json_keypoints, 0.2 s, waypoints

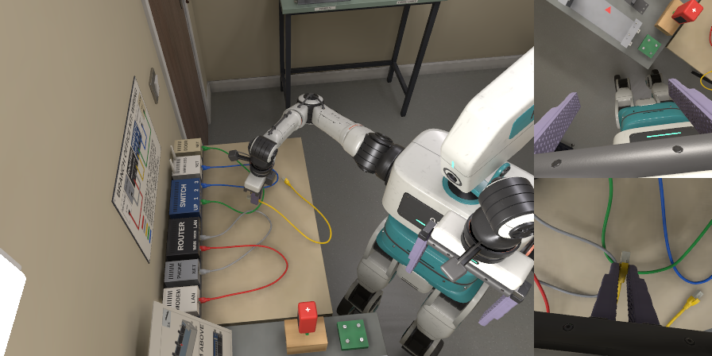R 263 -504 978, 5 -15 -99, -93 -35 0, 12. L 361 90 1377, 0 0 -100, 0 -100 0, 128. Base. Camera 763 76 2075, -42 -44 -79, -69 73 -4
{"right": {"points": [256.2, -486.8, 1096.7, 277.6, -498.7, 978.2, 247.5, -510.1, 978.3]}, "left": {"points": [361.3, 90.3, 1497.3, 361.3, 16.3, 1377.3, 361.4, 164.3, 1377.3]}, "base": [0.0, 0.0, 0.000]}

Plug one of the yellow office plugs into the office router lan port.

{"right": {"points": [302.9, -497.9, 1096.8, 324.5, -510.1, 978.9, 307.7, -521.6, 978.8]}, "left": {"points": [361.2, 90.2, 1497.5, 361.0, 16.1, 1377.5, 361.2, 164.1, 1377.4]}}
